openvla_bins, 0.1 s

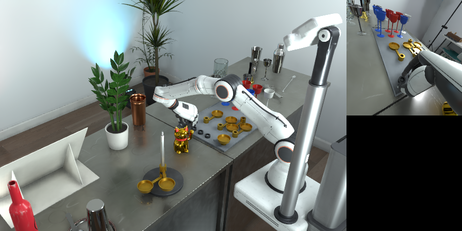R 80 44 1992, 1 65 76, 100 -2 1, 15, tips 22 40 177, 22 91 178, 9 61 105, -14 57 94, -30 55 85. Base. Camera 1115, 0 -85 -53

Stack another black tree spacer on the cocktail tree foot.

128 128 128 128 128 128 0 127 126 128 128 131 128 128 128 128 128 128 128 128 128 128 128 128 128
